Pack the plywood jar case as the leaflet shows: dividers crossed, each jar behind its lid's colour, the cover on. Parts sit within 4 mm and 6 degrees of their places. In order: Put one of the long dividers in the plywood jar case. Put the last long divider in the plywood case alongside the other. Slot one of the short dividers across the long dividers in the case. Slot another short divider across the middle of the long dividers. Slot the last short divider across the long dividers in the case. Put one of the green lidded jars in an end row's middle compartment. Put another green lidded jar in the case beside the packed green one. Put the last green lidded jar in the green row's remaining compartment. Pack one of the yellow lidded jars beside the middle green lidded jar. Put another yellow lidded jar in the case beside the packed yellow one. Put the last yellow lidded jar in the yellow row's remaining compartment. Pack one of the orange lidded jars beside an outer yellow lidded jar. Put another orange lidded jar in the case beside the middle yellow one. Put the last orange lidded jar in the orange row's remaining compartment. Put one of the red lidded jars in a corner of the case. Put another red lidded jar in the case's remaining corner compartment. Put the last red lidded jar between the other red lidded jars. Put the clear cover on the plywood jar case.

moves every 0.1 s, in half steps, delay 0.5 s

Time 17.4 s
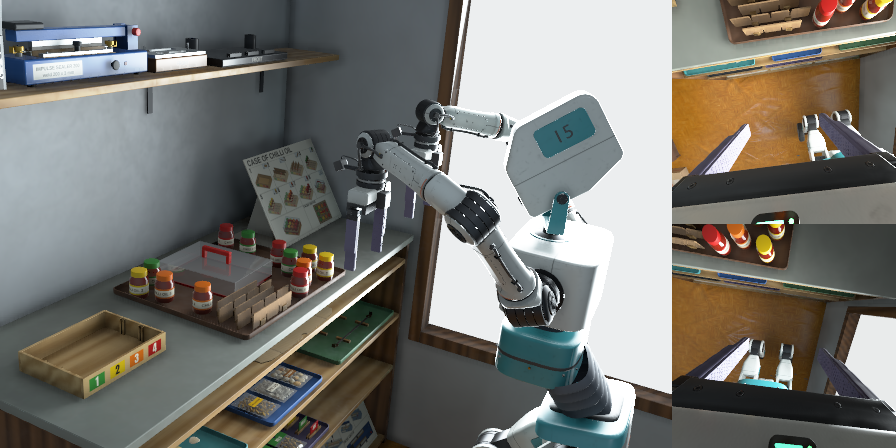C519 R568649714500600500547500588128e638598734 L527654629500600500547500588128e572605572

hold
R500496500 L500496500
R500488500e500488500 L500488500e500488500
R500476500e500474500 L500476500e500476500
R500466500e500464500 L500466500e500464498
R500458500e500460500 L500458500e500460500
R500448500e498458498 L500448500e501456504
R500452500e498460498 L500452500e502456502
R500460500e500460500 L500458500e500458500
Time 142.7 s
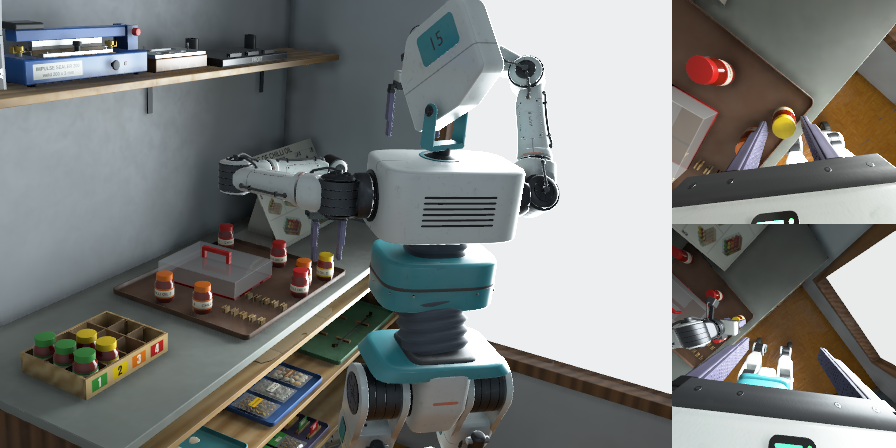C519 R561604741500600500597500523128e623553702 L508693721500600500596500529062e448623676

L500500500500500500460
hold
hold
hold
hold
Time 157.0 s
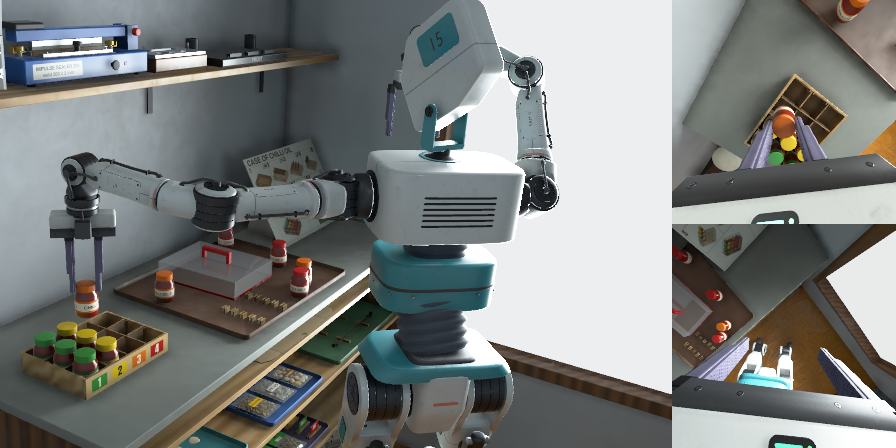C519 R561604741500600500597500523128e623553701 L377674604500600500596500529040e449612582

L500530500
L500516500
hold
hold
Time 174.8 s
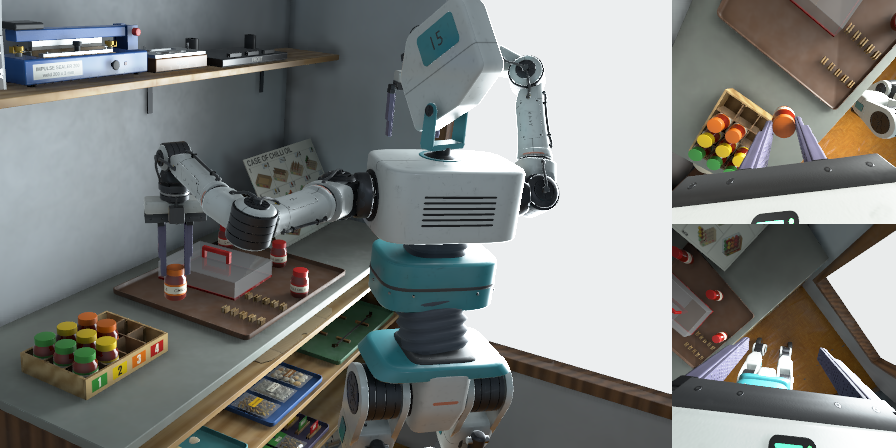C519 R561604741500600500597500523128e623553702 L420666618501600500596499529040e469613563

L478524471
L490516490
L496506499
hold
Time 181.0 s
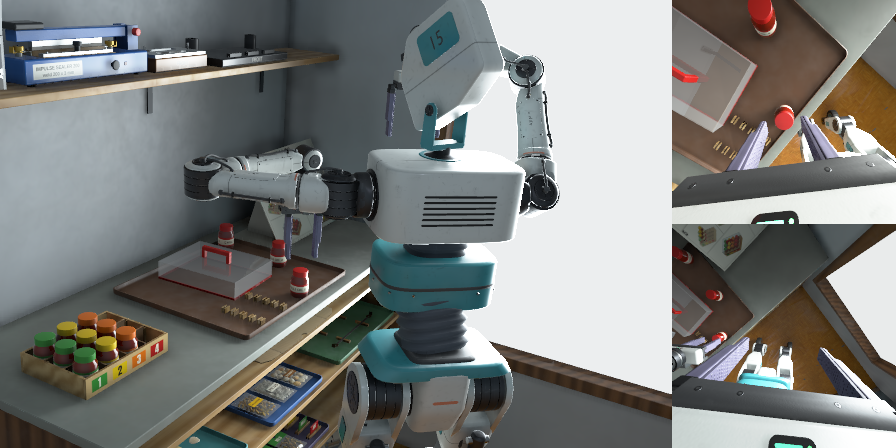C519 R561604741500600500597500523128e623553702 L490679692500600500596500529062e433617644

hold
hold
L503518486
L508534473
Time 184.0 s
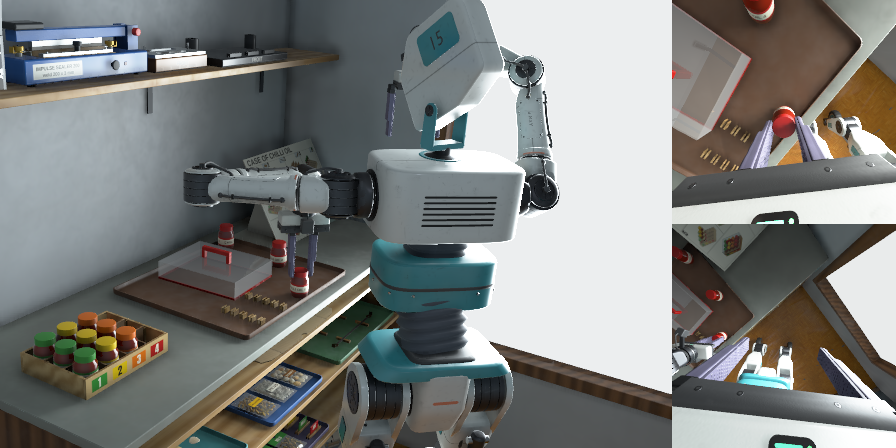C519 R561604741500600500597500523128e623553702 L491692690500600500596500529040e433621642

L495406497e501464496
L473408484
L447426468
L425458458
L411484448
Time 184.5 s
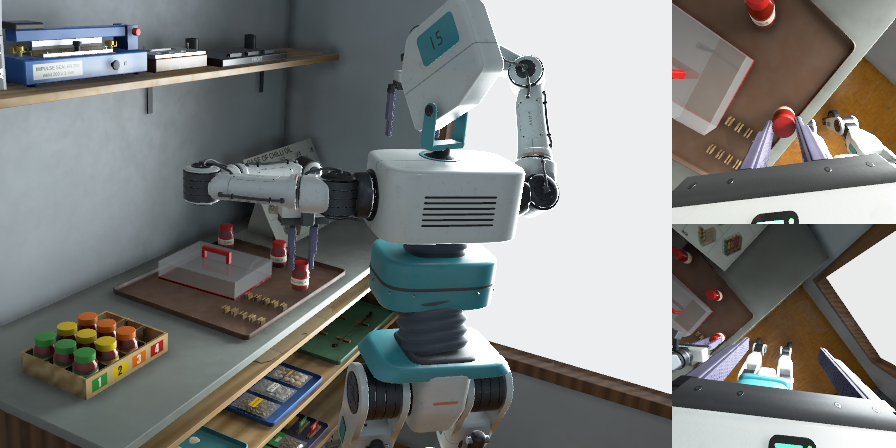C519 R561604741500600500597500523128e623553702 L491685690500600500596500529040e433619642

L405496445
L405500445
L408500444
L408500444e537514410
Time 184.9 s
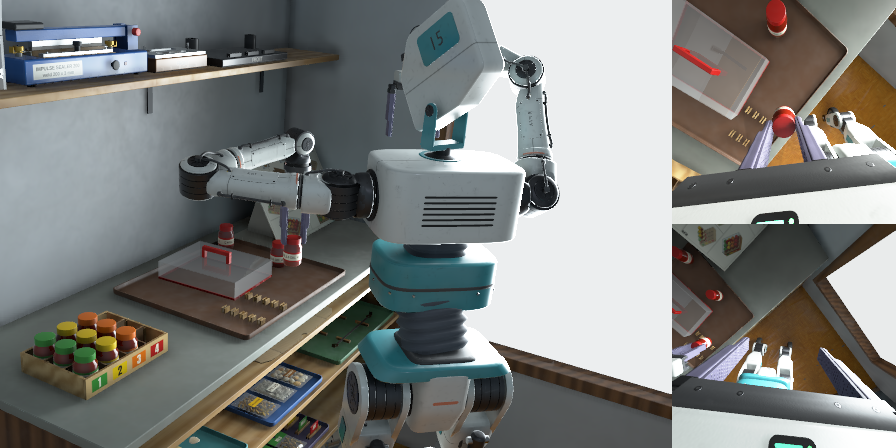C519 R561604741500600500597500523128e623553702 L483667685500600501596500529040e432613634

L406500443e536516426
L408500442e535502432
L408500440e536484436
L408498440e538476447
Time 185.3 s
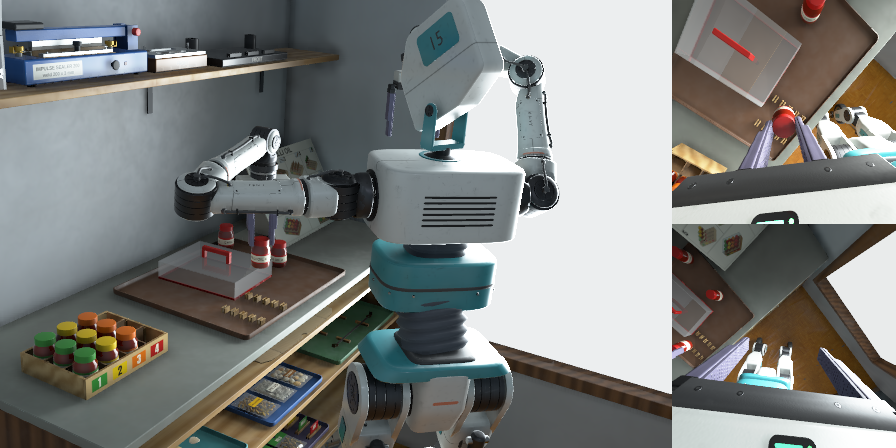C519 R561604741500600500597500523128e623553702 L465666675501600500596499529040e435616607

L410498440e531482458
L411500438e527476469
L411500438e524474472
L411498436e516488483
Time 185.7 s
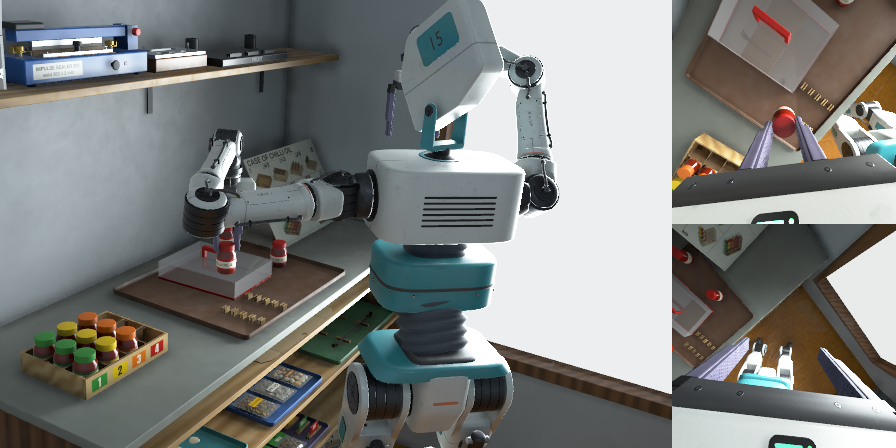C519 R561604741500600500597500523128e623553702 L442667660501600500596499529040e443618589

L414498435e511498488
L414500435e503502496
L414500435
L416500435
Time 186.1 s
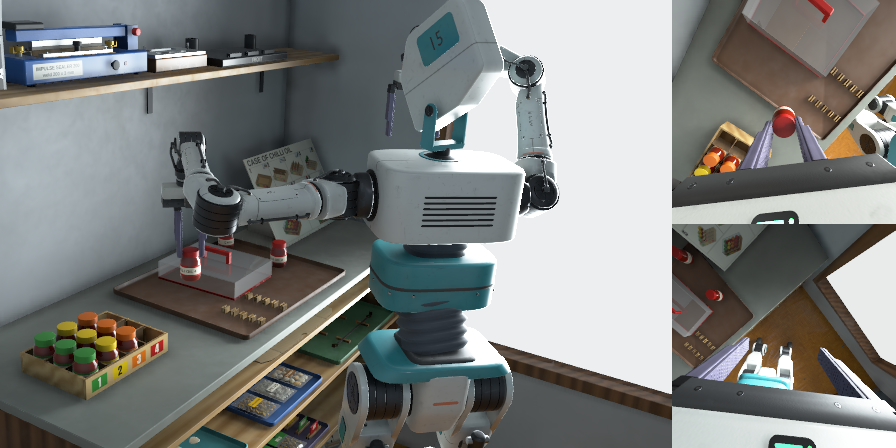C519 R561604741500600500597500523128e623553702 L423667647501600500596499529040e450613579

L416500435
L421504440
L444516457
L466526477
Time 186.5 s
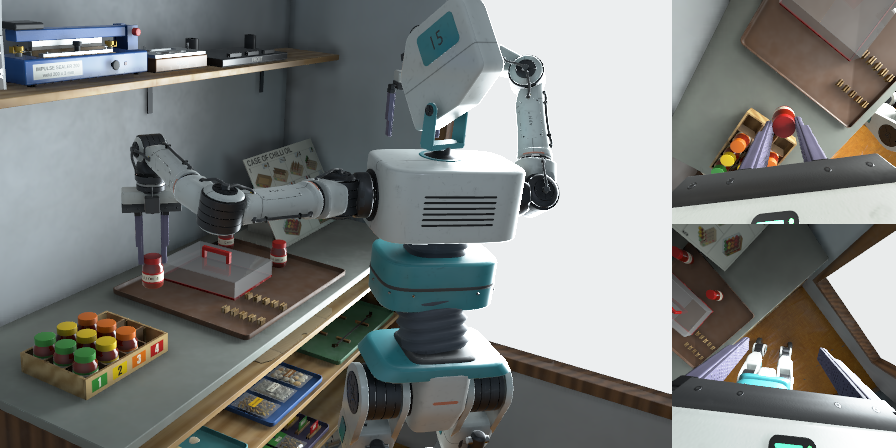C519 R561604741500600500597500523128e623553702 L404666632501600501596499529040e453612577

L485518493
L496506499500500502500
hold
hold
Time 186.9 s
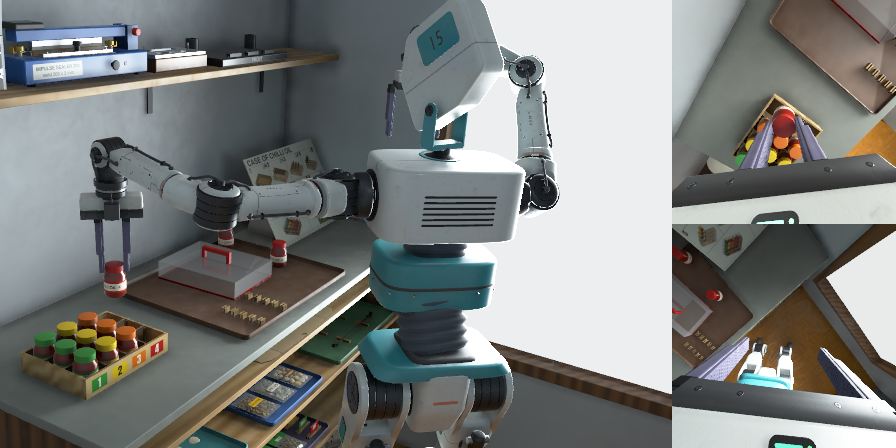C519 R561604741500600500597500523128e623553702 L387667618501600501596499529040e450611580

L500520502
L500544502
L500556502
L500558500
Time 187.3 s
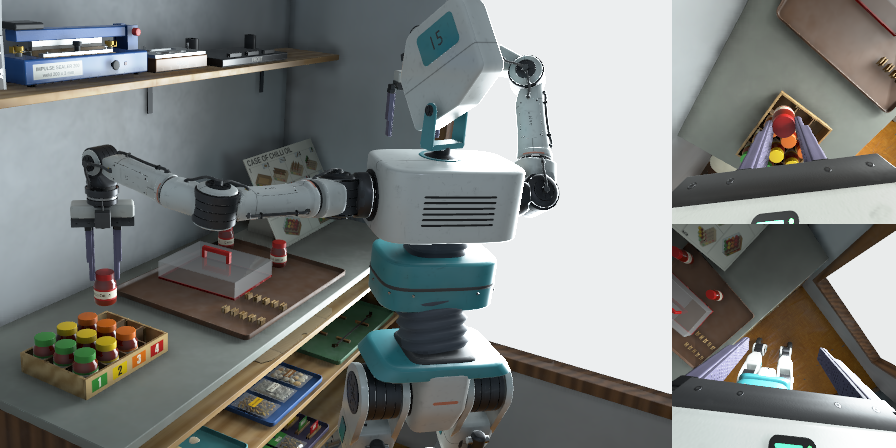C519 R561604741500600500597500523128e623553702 L384670617500600500596500529040e450611581

L500556500
L500552500
L500542500e500512500
L500530500e500516498
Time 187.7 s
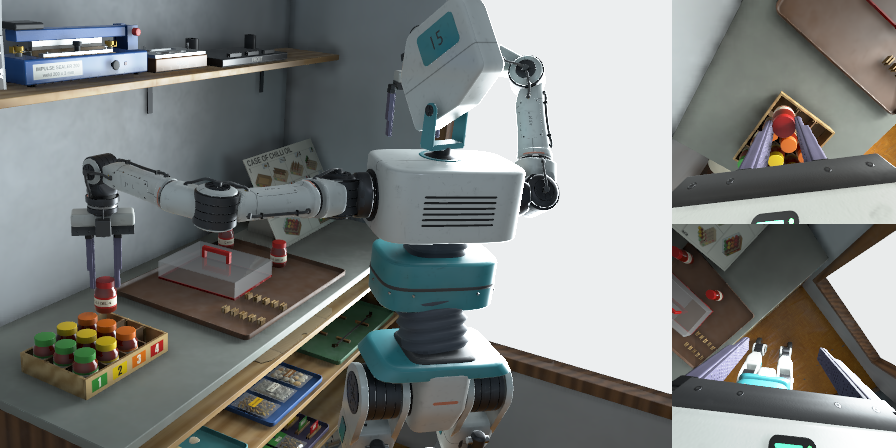C519 R561604741500600500597500523128e623553702 L384677617500600500596500529040e450612580

L502516500e500508500
hold
hold
L500500500
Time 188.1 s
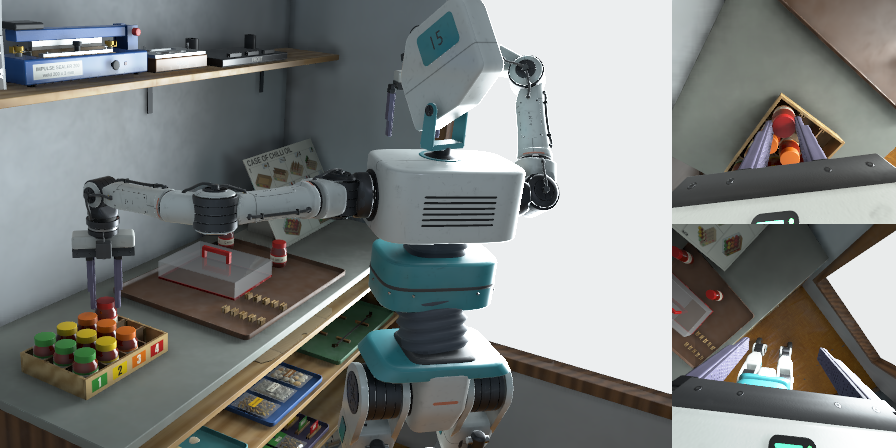C519 R561604741500600500597500523128e623553702 L384689617500600500596500529040e449614581

L500500500500500500522
hold
hold
hold
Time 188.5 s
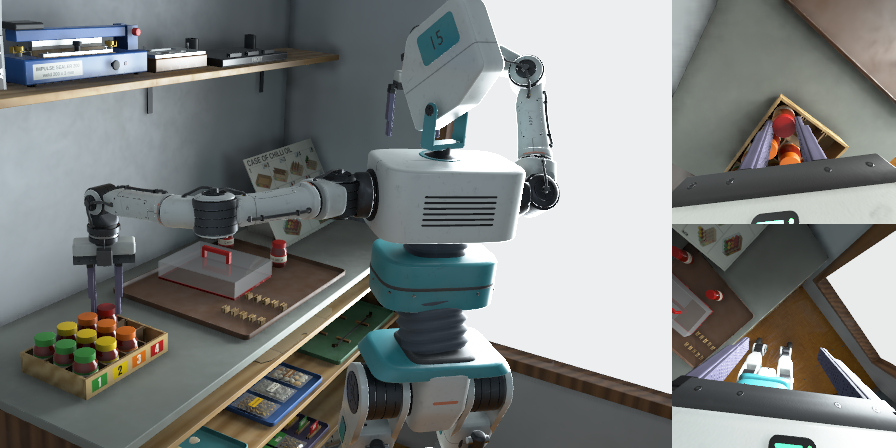C519 R561604741500600500597500523128e623553702 L384692617500600500596500529040e449616581

hold
hold
L500496500
L500478500
L502454502
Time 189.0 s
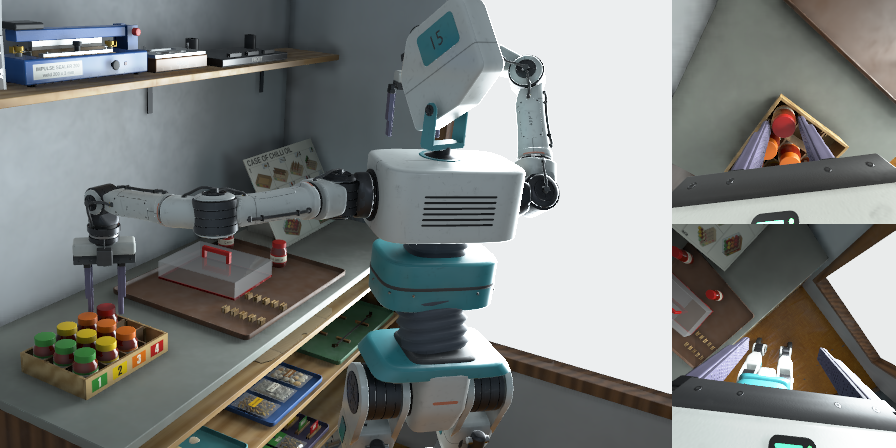C519 R561604741500600500597500523128e623553702 L384692617500600500596500529052e449616580

L514438519
L531438539
L546462563
L558488582
L563500589
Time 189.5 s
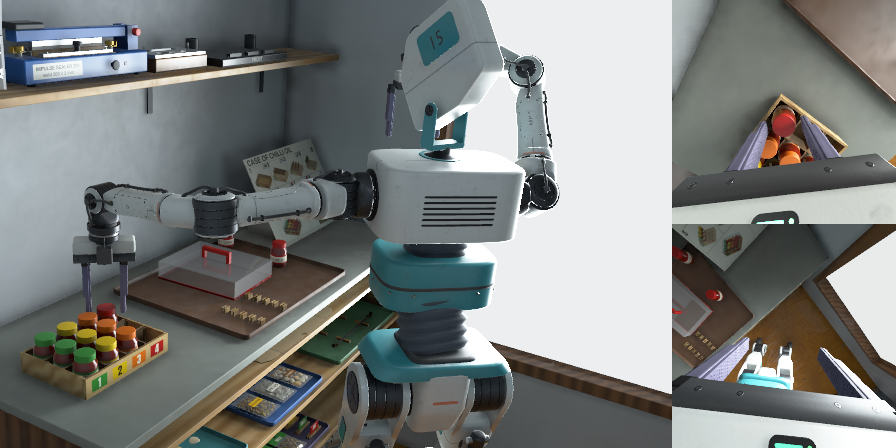C519 R561604741500600500597500523128e623553702 L384690617500600500596500529062e450615580

L563500589e486504518
L565500589e481508525
L565502589e477506530
L563502589e474504537
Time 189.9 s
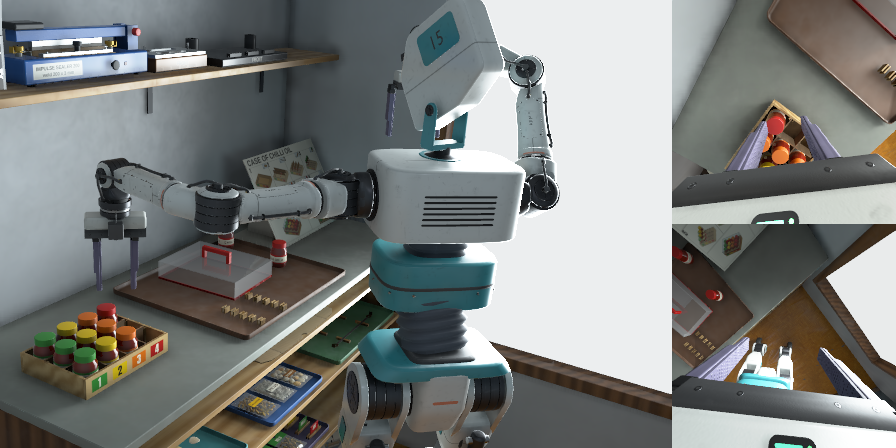C519 R561604741500600500597500523128e623553702 L390678625499600500596501529062e450613579

L565502589
L565500589
L563500587
L563500589
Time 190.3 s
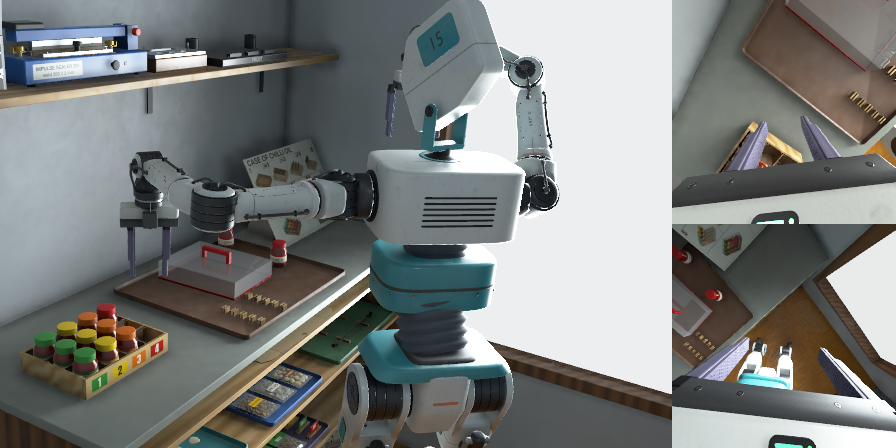C519 R561604741500600500597500523128e623553702 L402678642499600499596501529062e448613583

L563500589
L565500587
L563500587
L563500589
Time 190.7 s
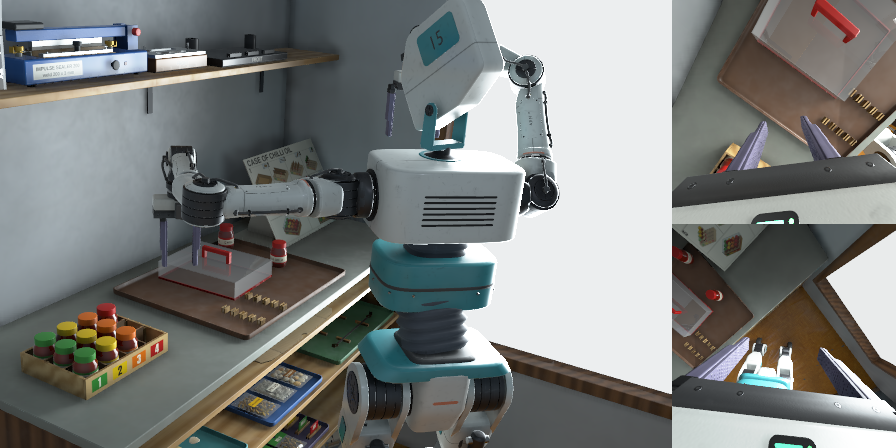C519 R561604741500600500597500523128e623553702 L416678661499600499596501529062e441614593

L563500589
L563500589
L563500589
L563500589e508502600
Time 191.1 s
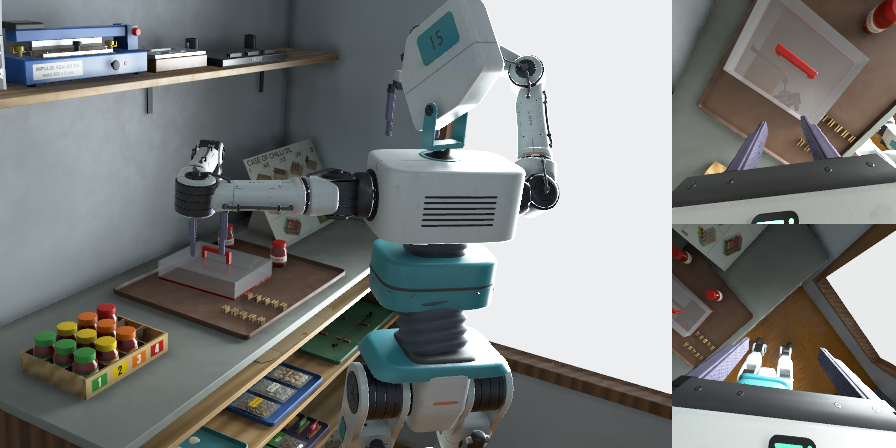C519 R561604741500600500597500523128e623553702 L432678683499600499596501529062e435615609

L563500589e514498597
L563500587
L563500587
L563500587
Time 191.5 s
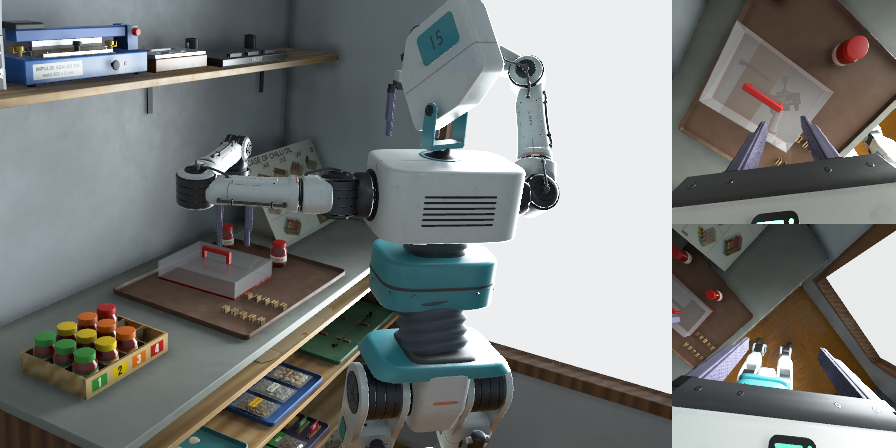C519 R561604741500600500597500523128e623553702 L444678700499600499596501529062e432618630

L559504580
L541516558
L522526533
L507520514
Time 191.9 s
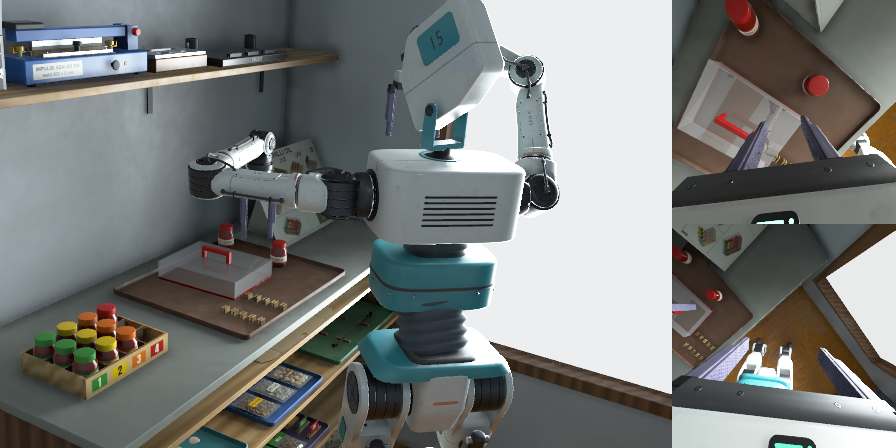C519 R561604741500600500597500523128e623553702 L460679722499600499596501529062e435618652

L504508503
hold
hold
L499512496
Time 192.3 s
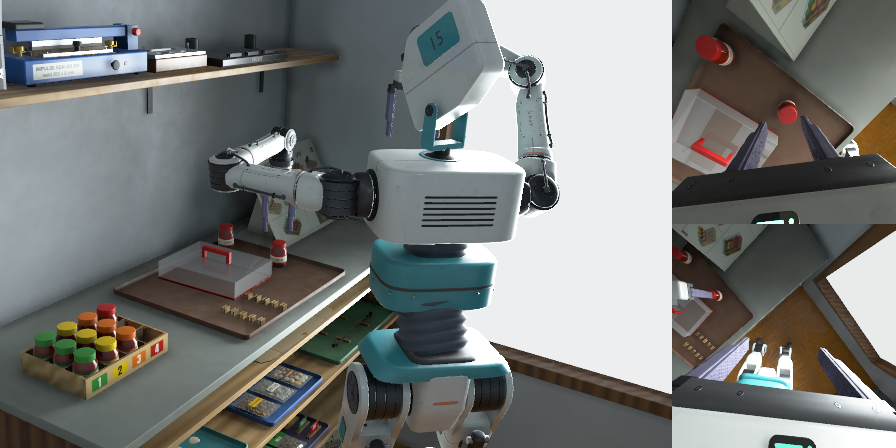C519 R561604741500600500597500523128e623553702 L471679738500600499596501529062e443620670

L500526492
L500536492
L499538496
L498532498e500506500
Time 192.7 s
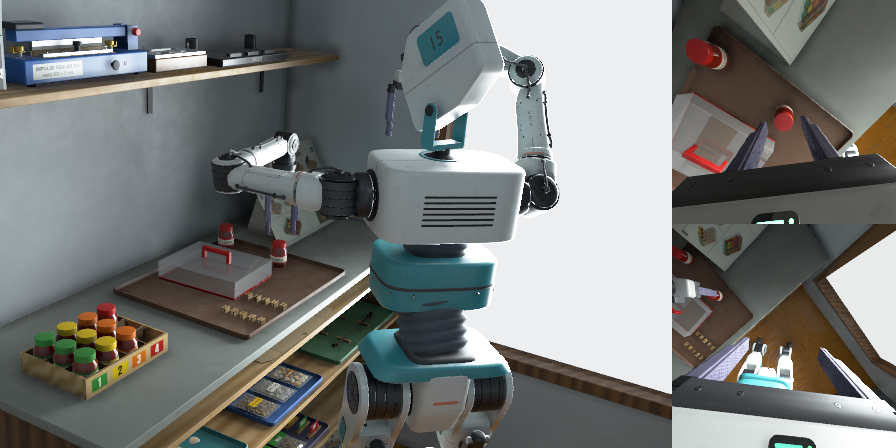C519 R561604741500600500597500523128e623553702 L473683740499600500596501529062e444621671

L500520500
L500508500
hold
hold
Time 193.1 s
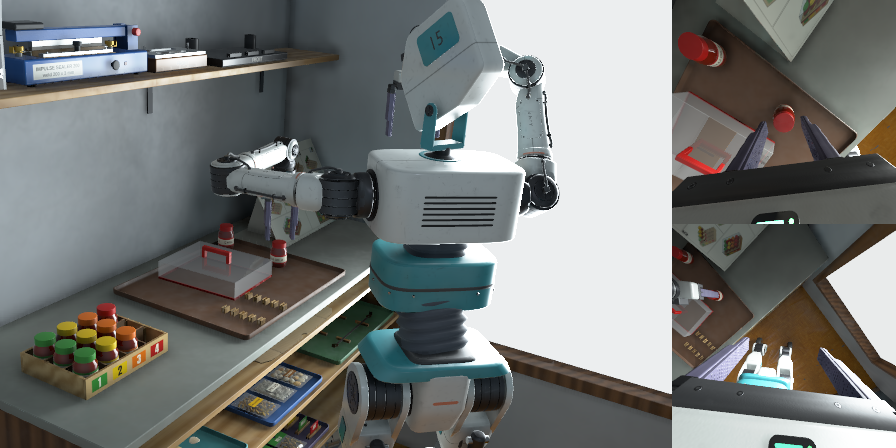C519 R561604741500600500597500523128e623553702 L473687739499600500596501529062e444623670

L500500500500500500460
L500500500500500500460
L500500500500500500460
L500500500500500500460
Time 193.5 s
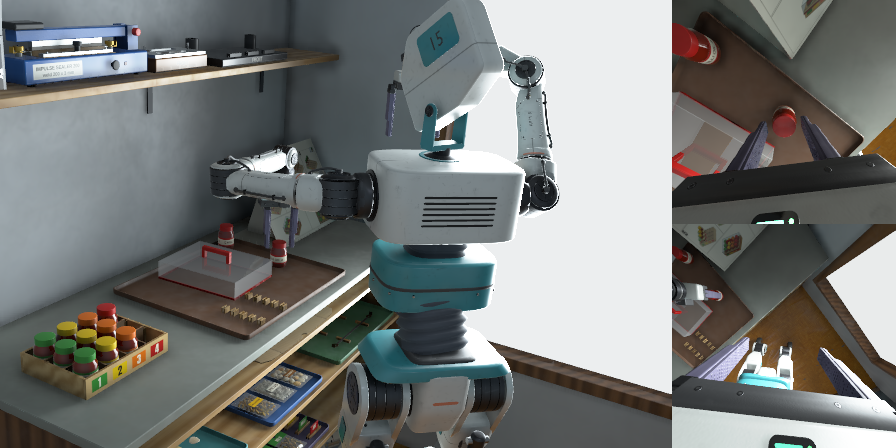C519 R561604741500600500597500523128e623553702 L473692739499600500596501529062e444624670

L500500500500500500460
hold
hold
hold
hold
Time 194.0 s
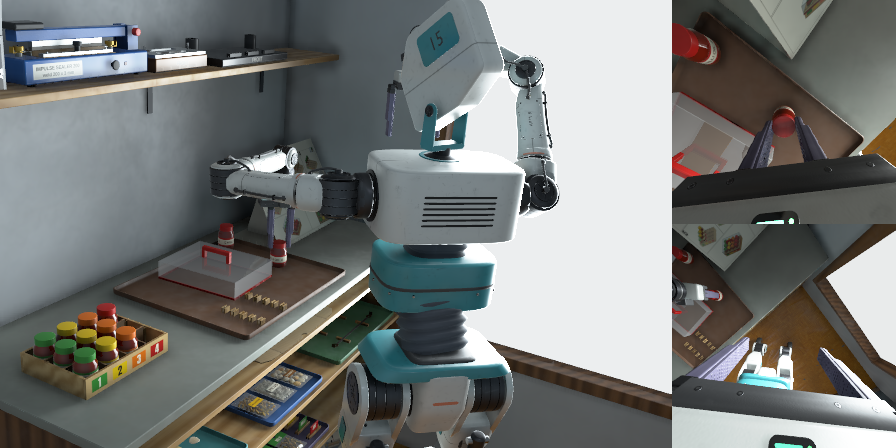C519 R561604741500600500597500523128e623553702 L473692739499600500596501529040e444624670

hold
L500478500
L500452500
L500422500
L499406494
L489408473
L474424450
L462454427e466478429
L458482409
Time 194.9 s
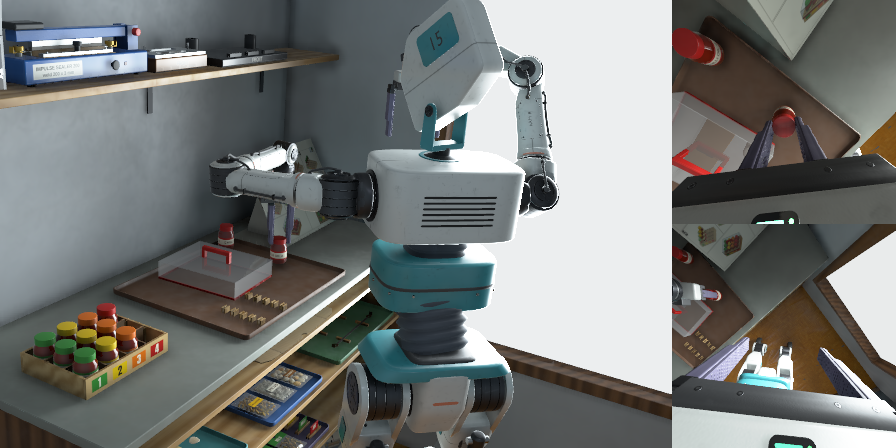C519 R561604741500600500597500523128e623553702 L473687739500600500596500529040e443622670

L455498403
L453500402
L453500402
L455500403
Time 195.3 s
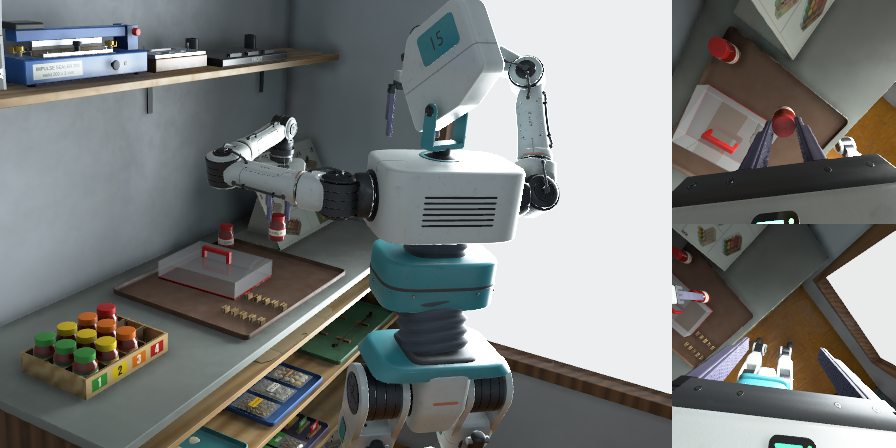C519 R562604741500600500597500523128e623553702 L470669733499600500596501529040e441616665

L455502403
L453500402
L453500402
L455500405
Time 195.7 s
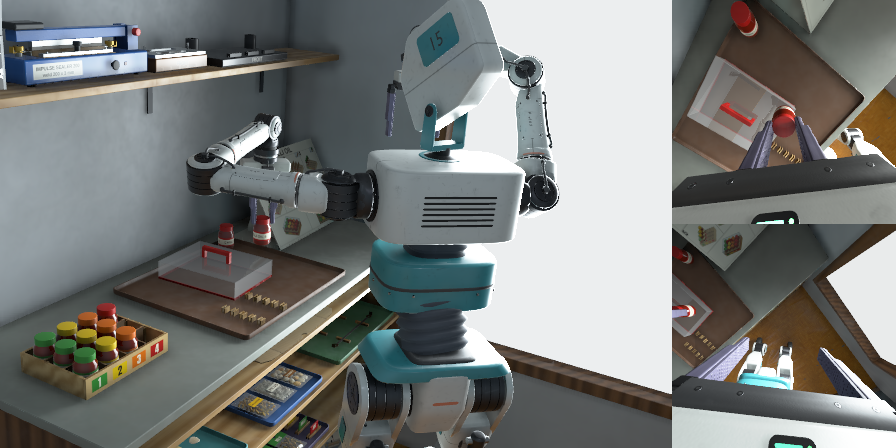C519 R561604741500600500597500523128e623553702 L461666713499600501596500529040e433615644

L455500405
L455498405
L455498405e542506407
L455500403
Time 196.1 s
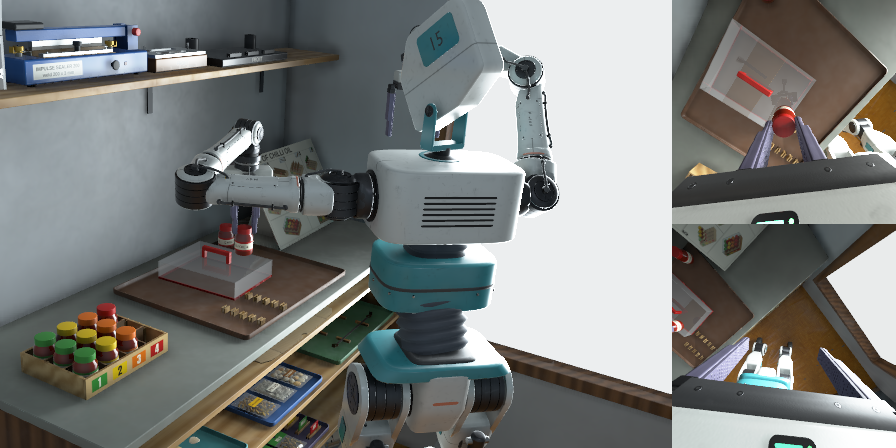C519 R561604741500600500597500523128e623553702 L451666692500600501596500529040e433615620

L455500405e553494421
L455500405e558476426
L453498402e561466435
L453498404e559478443
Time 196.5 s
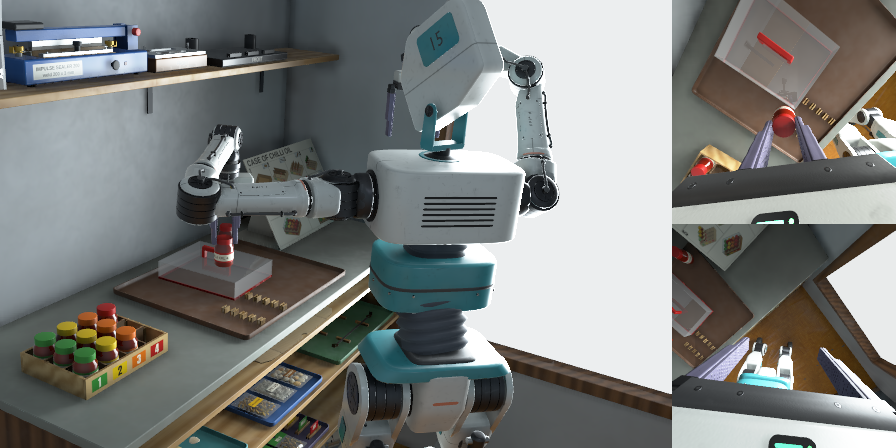C519 R561604741500600500597500523128e623553702 L441666671500600501596500529040e439615597

L455498405e553494454
L455500405e544504464
L453498404e539504471
L455498405e536502475
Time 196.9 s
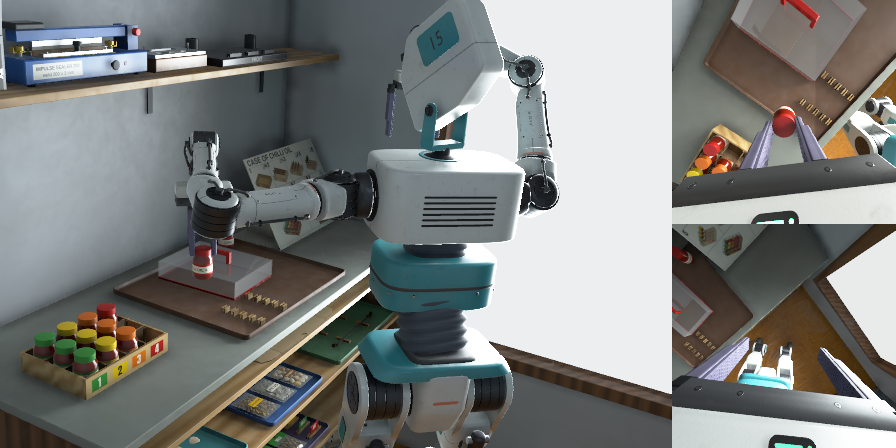C519 R561604741500600500597500523128e623553702 L431667649500600500596500528040e451614578

L457500405e528502481
L459504412
L470516437
L483524466
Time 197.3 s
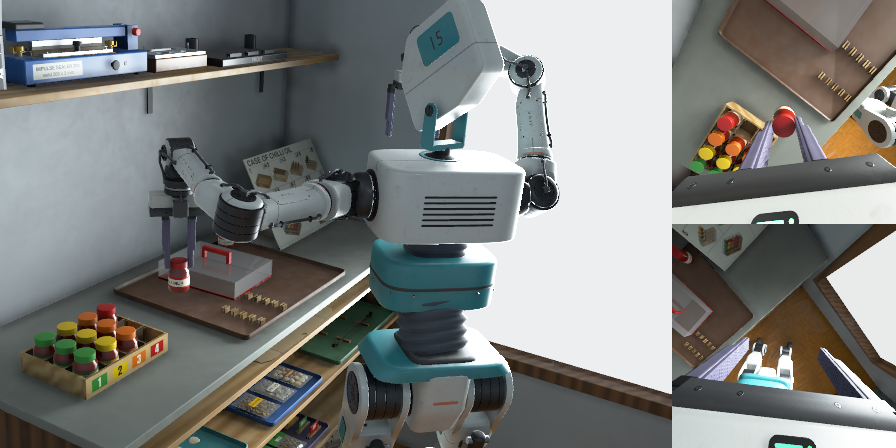C519 R561604741500600500597500523128e623553702 L421666628500600500596500529040e463612567

L491518486
hold
hold
hold
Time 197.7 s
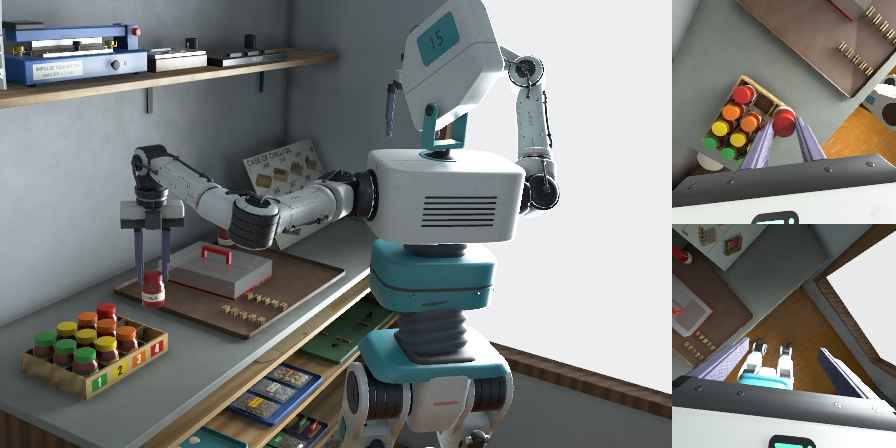C519 R561604741500600500597500523128e623553702 L411667608500600501596500529040e470612563

hold
L501520504
L501544504
L500556502
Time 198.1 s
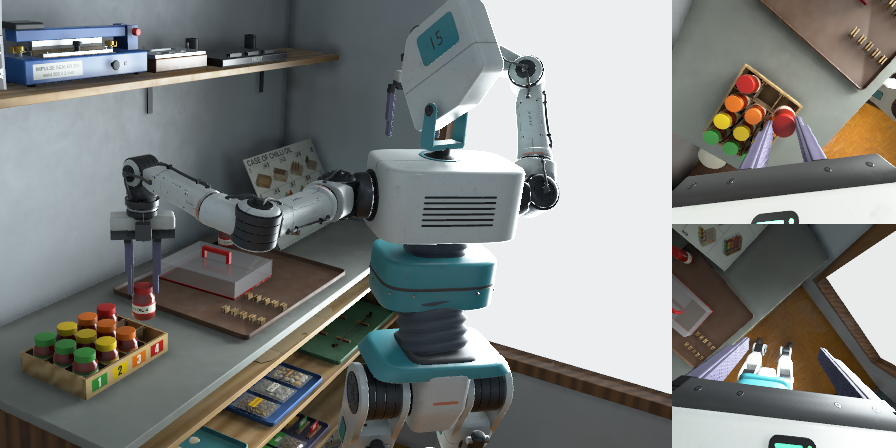C519 R561604741500600500597500523128e623553702 L409670603500600500596500529040e471613562

L500558500
L500556500
Re500500500 L502552500e500522500
L500542500
L500530500
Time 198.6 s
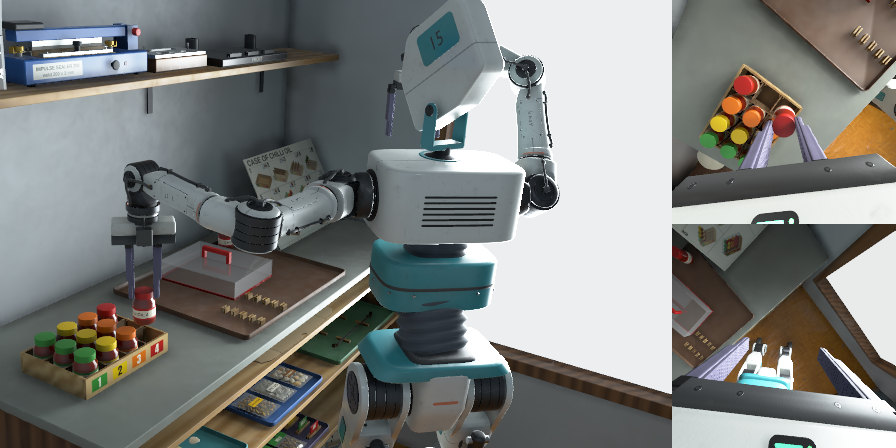C519 R561604741500600500597500523128e623553702 L409675603500600500596500529040e471614562

L500516500
hold
hold
hold
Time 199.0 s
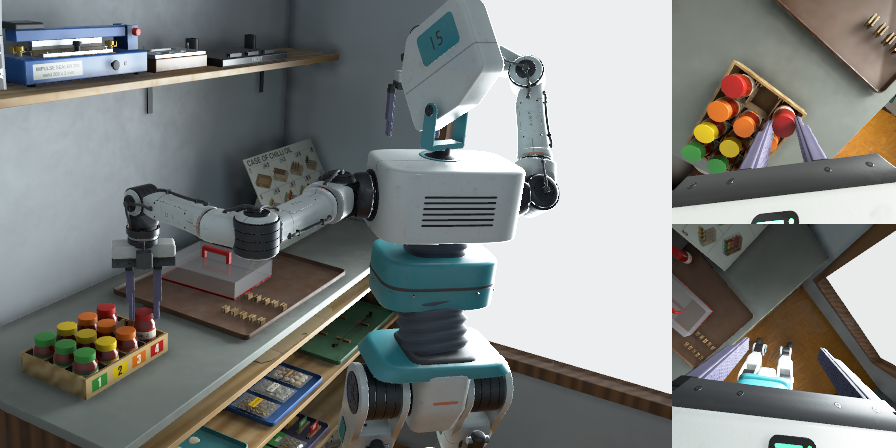C519 R561604741500600500597500523128e623553702 L409688603500600500596500529040e471618562

L500502500500500500522
hold
hold
hold
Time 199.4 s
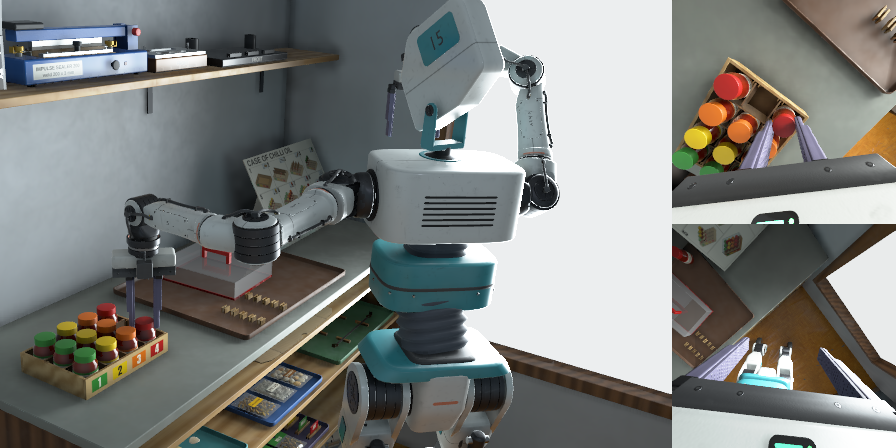C519 R562604741500600500597500523128e623553702 L409692603500600500596500529040e471620562

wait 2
L500486500
L500464500
L501446513
L505436536502498500500
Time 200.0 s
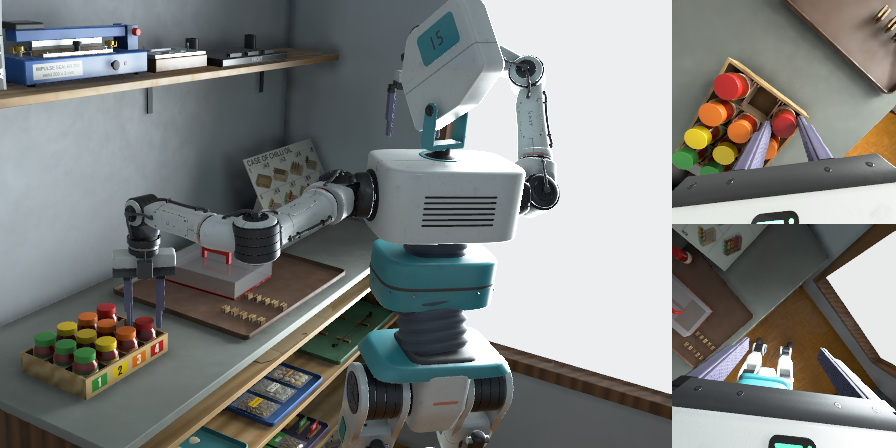C519 R561604741500600500597500523128e623553702 L409692603500600500596501529060e471620562

L506448567e474492517
L509476592504500499500e458502526
L510496606506500499500e452504533
L511500611506498501500e451502537
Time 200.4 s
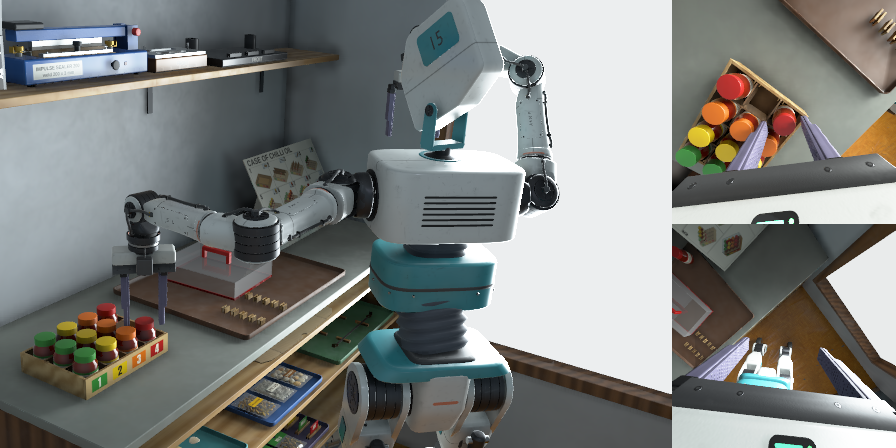C519 R561604741500600500597500523128e623553702 L409688604499600500596501529062e472618562

L513500611e448502542
L511500611506500501500e447502548
L511500611506500501500e450504553
L512500609506500501500
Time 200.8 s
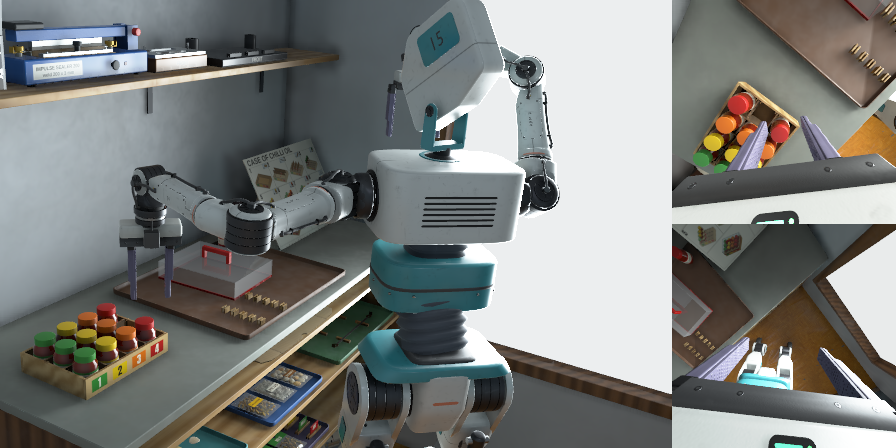C519 R562604741500600500597500523128e623553702 L410678617499600502596500529062e466616565

L511500611506500501500
L511500611506498501500
L512500609506498501500
L510500608505500503500
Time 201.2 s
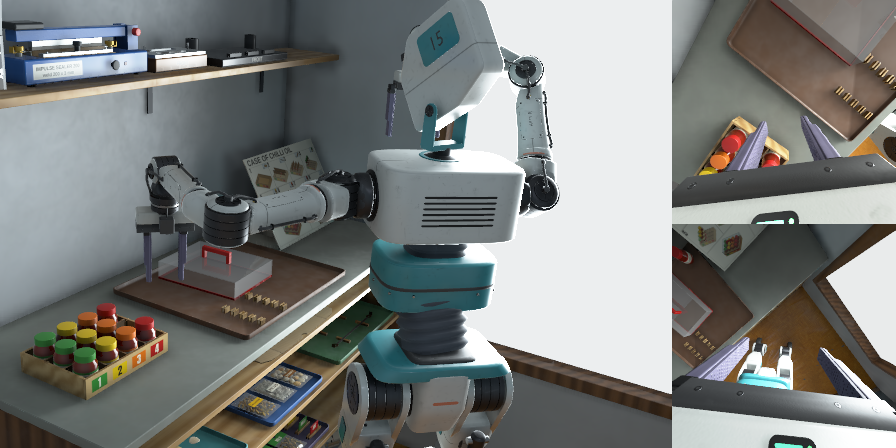C519 R561604741500600500597500523128e623553702 L412678638498600504595500530062e455617575

L509500610507500504500
L511500611508498502500
L512500609506498501500
L512498609505500503500
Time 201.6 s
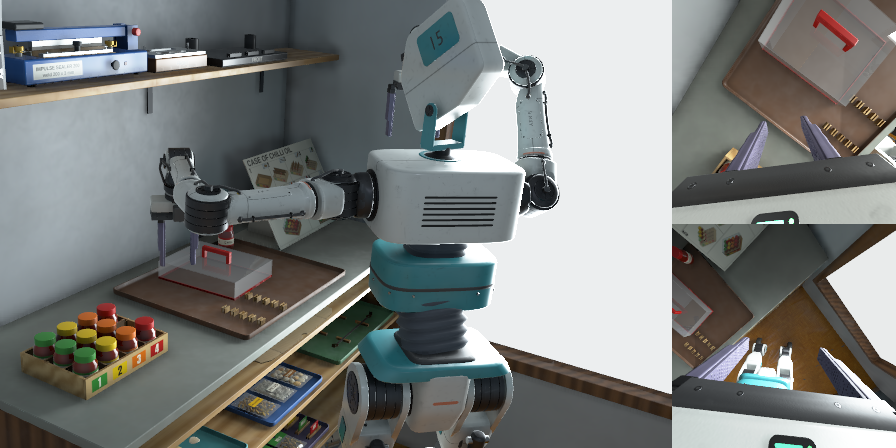C519 R561604741500600500597500523128e623553702 L415678662497600508595500531062e443616589

L511498611505500503500
L511500611506498501500
Re500500500 L512500609506498501500e499496592
L510500608507500504500
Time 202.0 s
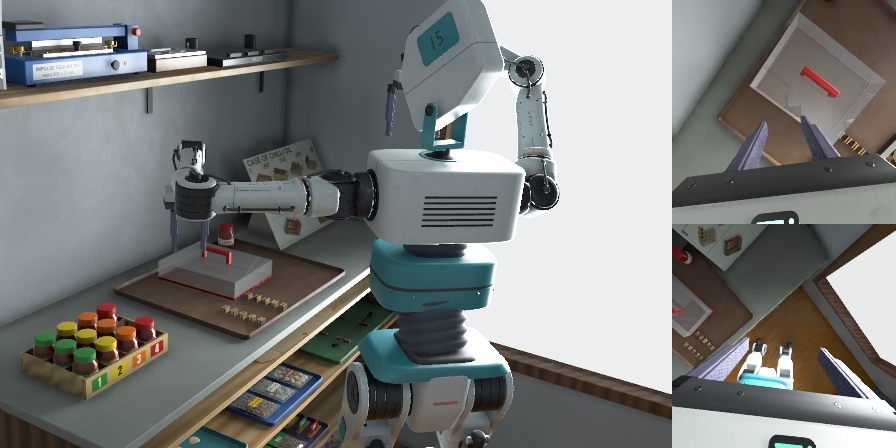C519 R561604741500600500597500523128e623553702 L418678689496599513595500532062e435616607

L509498610507500504500
L511500611506500501500
L510500606505498503500
L510500600505498503500
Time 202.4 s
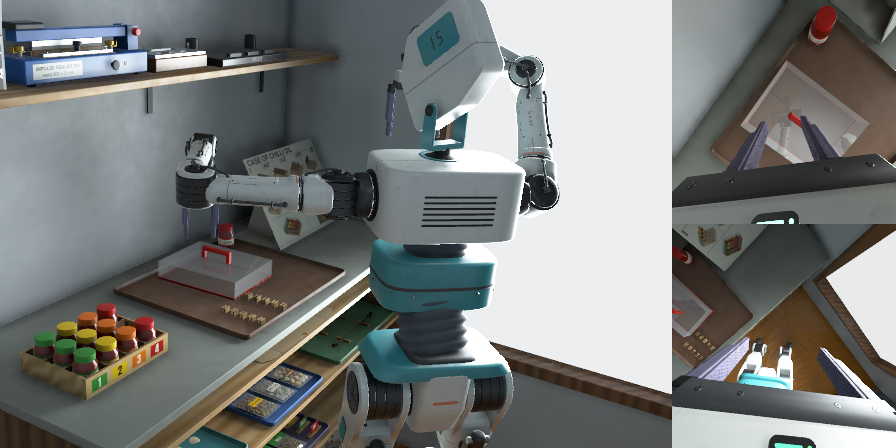C519 R561604741500600500597500523128e623553702 L420678714495599515594500533062e432617629

L507498581505500503500e528496571
L505498556e523496546
L500498531e513498523
L499500512e503500507
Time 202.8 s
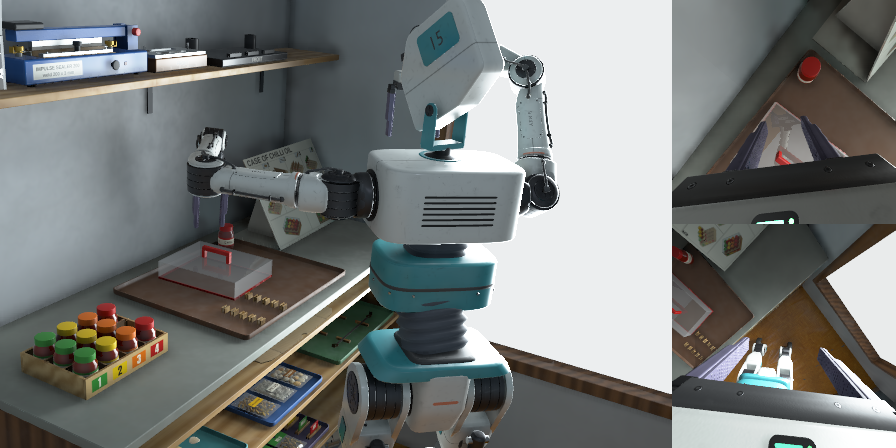C519 R561604741500600500597500523128e623553701 L423678738494598519594500533062e435616650

L498500502502500500500e498500498
Le497500495
L500500500
B502500496
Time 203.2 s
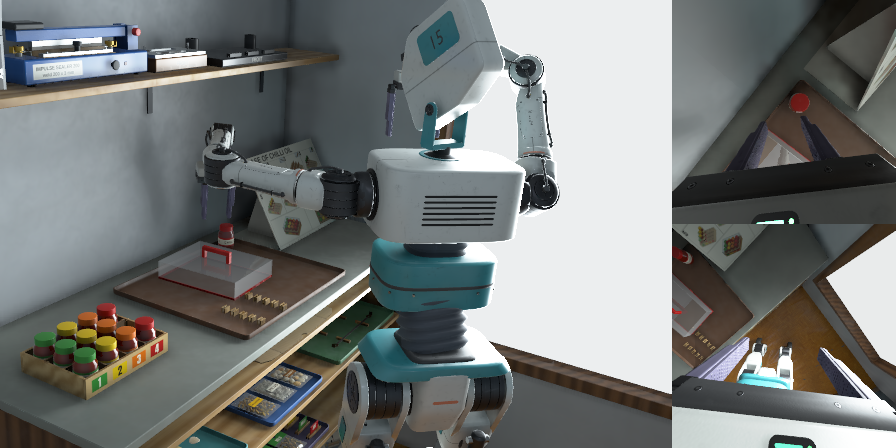C519 R561604741500600500597500523128e623552702 L425678755492597522594500534062e441616667

B507500486
B511500478
B510500481
hold
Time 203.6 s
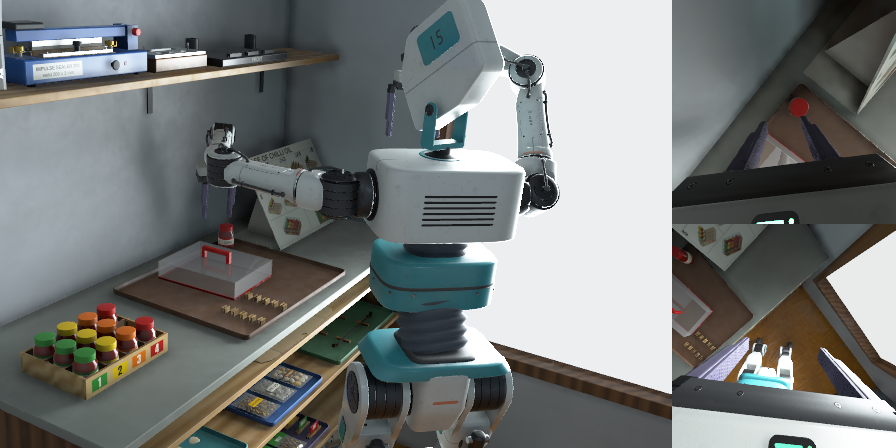C519 R561604741500600500597500523128e623552702 L424678757492597522594500534062e442616668

hold
hold
hold
hold
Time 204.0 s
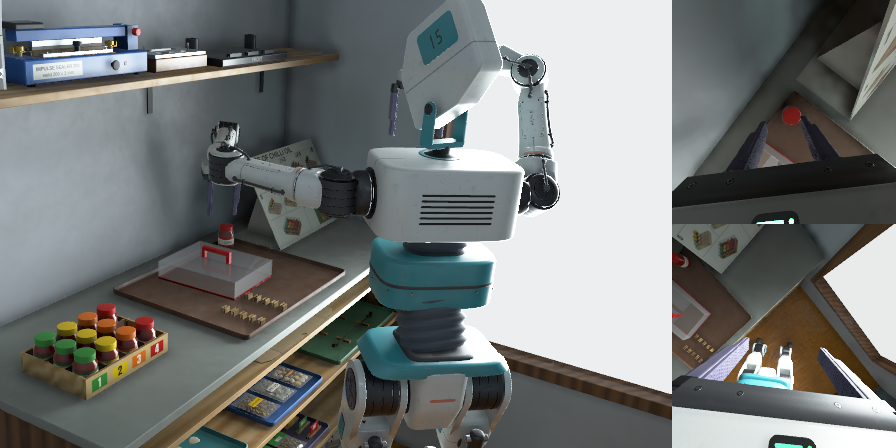C519 R565604744500600500598500520128e625552702 L429678765493597523595500530062e443616675

hold
hold
hold
hold
